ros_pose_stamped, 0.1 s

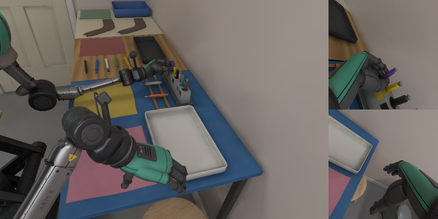R 516 -210 930, 0 0 -100, 100 0 0, 96, tips 15 -12 123, 21 106 124, 4 106 125, -13 107 122, -28 104 102. L 689 394 869, 98 -21 -5, -21 -98 0, 9, tips 16 -35 124, 24 -59 125, 6 -59 125, -10 -42 58, -22 -41 53. Base. Camera 478 -461 1349, 16 75 -64, 98 -17 5
right_pose: {position: {x: 0.5160, y: -0.2101, z: 0.9303}, orientation: {x: -0.707, y: -0.707, z: 0.000, w: 0.001}}
right_gripper: {position: 0.0960}
right_thumb: {thumb_x: 0.0150, thumb_y: -0.0120, thumb_z: 0.1231}
right_index: {index_x: 0.0211, index_y: 0.1056, index_z: 0.1242}
right_middle: {middle_x: 0.0040, middle_y: 0.1063, middle_z: 0.1253}
right_ring: {ring_x: -0.0125, ring_y: 0.1067, ring_z: 0.1216}
right_little: {little_x: -0.0281, little_y: 0.1044, little_z: 0.1022}
left_pose: {position: {x: 0.6892, y: 0.3942, z: 0.8686}, orientation: {x: 0.720, y: -0.075, z: 0.686, w: 0.073}}
left_gripper: {position: 0.0091}
left_thumb: {thumb_x: 0.0156, thumb_y: -0.0351, thumb_z: 0.1242}
left_index: {index_x: 0.0237, index_y: -0.0592, index_z: 0.1254}
left_middle: {middle_x: 0.0064, middle_y: -0.0593, middle_z: 0.1252}
left_ring: {ring_x: -0.0103, ring_y: -0.0420, ring_z: 0.0584}
left_little: {little_x: -0.0216, little_y: -0.0409, little_z: 0.0526}
base: {forward: 0.0000, left: 0.0000, turn_left: 0.000}

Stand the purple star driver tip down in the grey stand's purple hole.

right_pose: {position: {x: 0.5159, y: -0.2102, z: 0.9304}, orientation: {x: -0.707, y: -0.707, z: 0.000, w: 0.001}}
right_thumb: {thumb_x: 0.0149, thumb_y: -0.0120, thumb_z: 0.1231}
left_pose: {position: {x: 0.6889, y: 0.3940, z: 0.8686}, orientation: {x: 0.720, y: -0.075, z: 0.686, w: 0.074}}
left_gripper: {position: 0.0074}
left_ring: {ring_x: -0.0105, ring_y: -0.0414, ring_z: 0.0583}
left_little: {little_x: -0.0212, little_y: -0.0405, little_z: 0.0527}
